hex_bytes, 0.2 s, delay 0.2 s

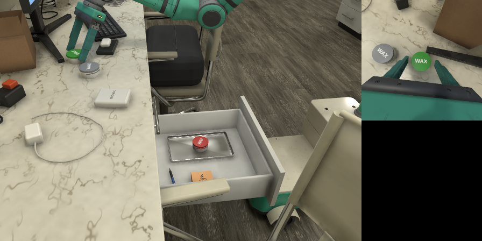R -372 454 963, -41 84 -35, -64 0 77, 90. Camera 837, 0 62 78, 100 0 0

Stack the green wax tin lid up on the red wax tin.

7FF8008048008008009B8
